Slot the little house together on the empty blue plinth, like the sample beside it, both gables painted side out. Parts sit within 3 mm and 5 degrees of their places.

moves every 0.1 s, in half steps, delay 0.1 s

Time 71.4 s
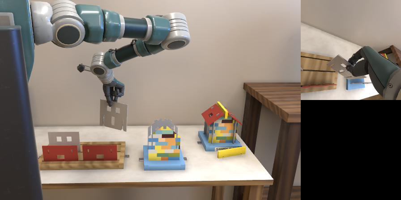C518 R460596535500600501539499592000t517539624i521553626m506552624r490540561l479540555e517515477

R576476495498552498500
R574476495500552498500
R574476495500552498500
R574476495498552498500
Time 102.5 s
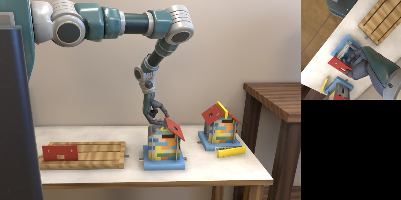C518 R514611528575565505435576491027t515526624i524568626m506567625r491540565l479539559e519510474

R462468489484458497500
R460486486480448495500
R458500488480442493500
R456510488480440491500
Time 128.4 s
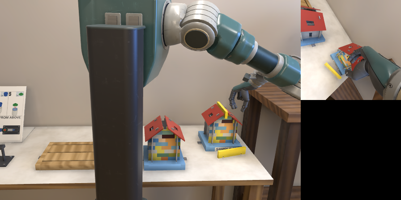C518 R601602538498600505450495587029t515525624i524569626m507569626r490540567l478539559e605545437

R500546508524534511500
R498560506516520505500
R498564504508510502500
R498550500
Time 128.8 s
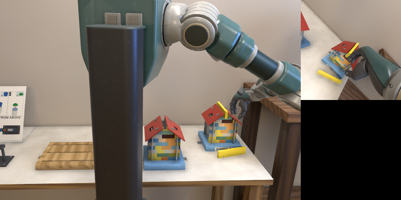C518 R601612541493598520471479593029t515525624i524569626m507569626r490540567l478539559e603551430

R496532498e492512506
R496512498
hold
hold
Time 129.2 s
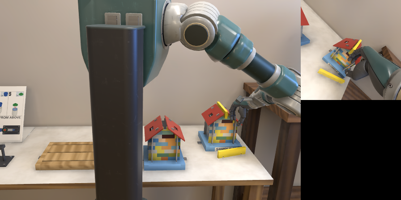C518 R601618541493598521472478593029t515525624i524569626m507569626r490540567l478539559e601554431

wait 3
R496498500
hold
R496498500
hold
hold
R496502498
R496510500
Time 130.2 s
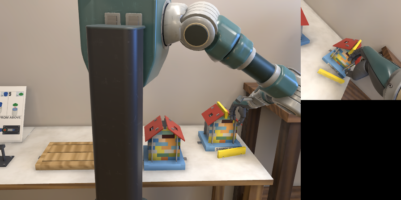C518 R601618541493598521472478593029t515525624i524569626m507569626r490540567l478539559e601554431

R494526500
R494540500500502498500
R496554498
R498562498
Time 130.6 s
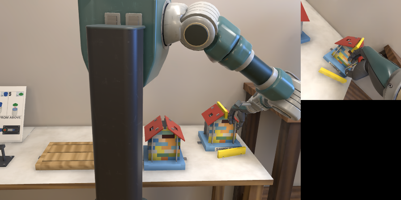C518 R600625541494598521472478594029t515525624i524569626m507569626r490540567l478539559e599557432

R496566498
R496566498
R496566498
R496562498
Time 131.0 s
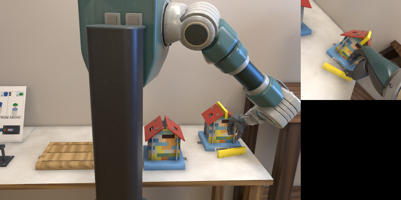C518 R600639541494598521472479594029t515525624i524569626m507569626r490540567l478539559e592565436

R498548498
R498534500
R498516500
hold
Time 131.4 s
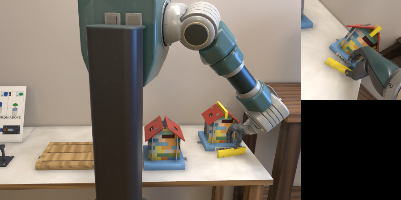C518 R600649541494598521472478594029t515525624i524569626m507569626r490540567l478539559e586570441

hold
hold
R498504498t500503500i500497500m499497500
R498510498502498500500t500505500i500494500m499494500
R498520498
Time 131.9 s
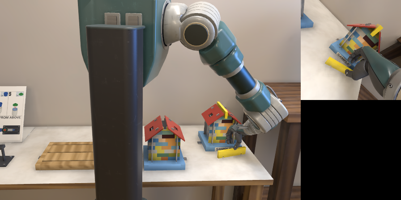C518 R601650541494598521472479594028t515525624i524568626m507568626r490540567l478539559e585571441

R498526498t500504500i500494500m500494500
R498522498t500504500i500494500m500495500
R498514498500500500500t500504500i500494500m500494500
R498506498t500504500i500494500m500494500
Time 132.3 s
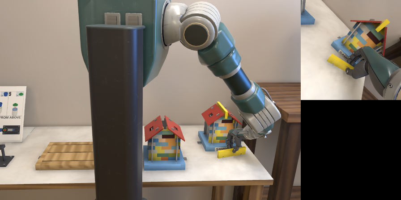C518 R600655541494597521472478593015t515531624i524561626m506560626r490540567l478539559e582573445

Rt500504500i500494500m500494500
Rt500505498i499497498m500497498r500500499
Rt501517494i498492496m500493495r500500497l501501499
Rt503527489i497488494m499489493l501501497
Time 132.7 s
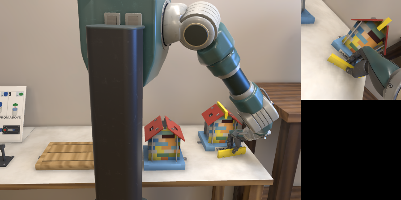C518 R601656541493597521472478593009t515532625i524556626m506556626r490540566l478539559e581573445

Rt503529487i497486494m499487493r500500497
Rr500500497l500500498
Rt504528488r500500497l500500498
Rr500500497l500500498
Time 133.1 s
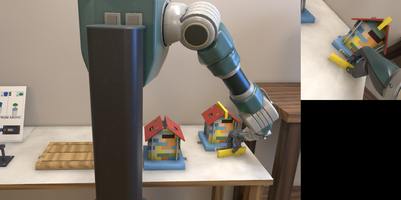C518 R601656541493598521472478593006t515535624i523556625m506556625r490540562l479540556e581574445

Rr500500497l500501498
Rt505527488l500501498
hold
hold
hold
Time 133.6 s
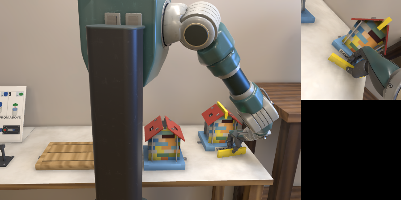C518 R601656541493597521472478593006t516535624i523556625m506556625r490540559l478541553e581574445

Rt504527488
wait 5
R498488500
R498476500
R498462498
